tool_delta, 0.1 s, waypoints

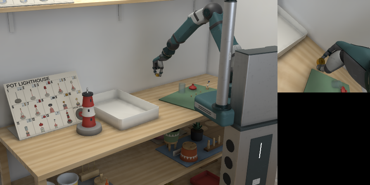R 123 632 2139, 0 100 0, -61 0 79, 14, tips 15 26 124, 16 66 126, 6 45 63. Base. Camera 833, 0 33 94, 100 0 0

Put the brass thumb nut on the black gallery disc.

R532495495500500494486t501511497i501490498m500500500 B500500500
